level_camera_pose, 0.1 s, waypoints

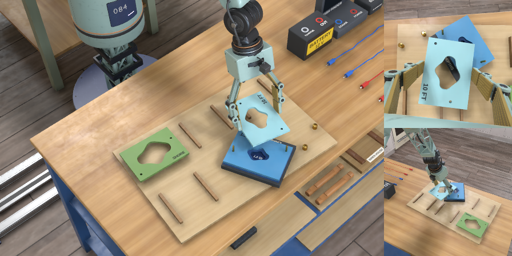R 134 1395 1148, 13 95 -27, -90 0 -44, 129. Camera 1500, -4 78 62, 100 5 0
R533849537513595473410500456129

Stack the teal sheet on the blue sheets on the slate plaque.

R533849526519595476422500437121
